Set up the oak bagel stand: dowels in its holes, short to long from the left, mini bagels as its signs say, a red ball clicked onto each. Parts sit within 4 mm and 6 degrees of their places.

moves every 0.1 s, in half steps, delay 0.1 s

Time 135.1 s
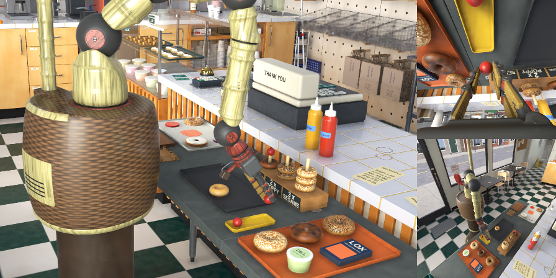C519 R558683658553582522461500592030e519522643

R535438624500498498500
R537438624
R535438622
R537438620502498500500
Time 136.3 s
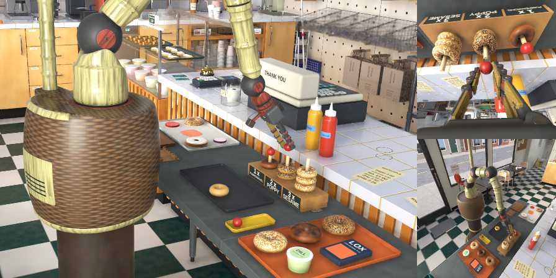C519 R580663716553581524459500591030e507509680

hold
R498496498
hold
R500498498
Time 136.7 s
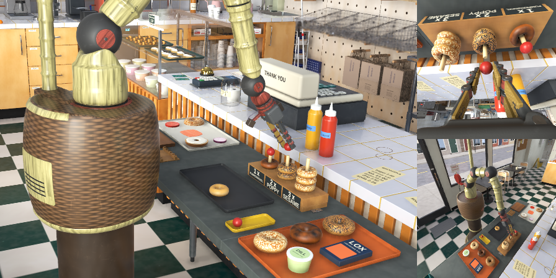C519 R580663716553581524459500591030e507509681

hold
hold
hold
R498512498
R498528498
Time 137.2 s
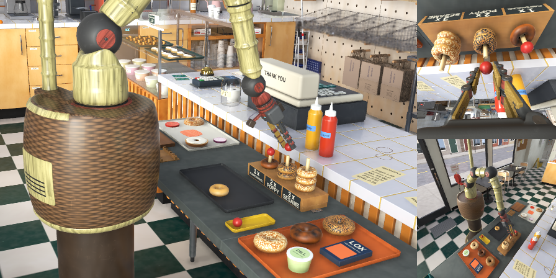C519 R580663715553581524459500591030e507510681

R498532498
R500522498
R498510498
hold
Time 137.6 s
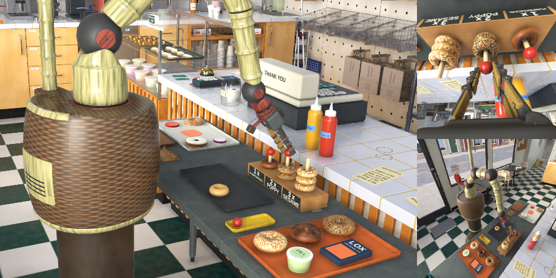C519 R580670715553581524459500591030e509515681

hold
hold
hold
R496496500
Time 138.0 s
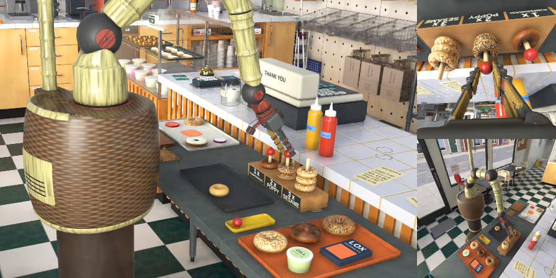C519 R580670715553581524459500591030e509515681

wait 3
R496504500
R494514497
R494518497
R496514498
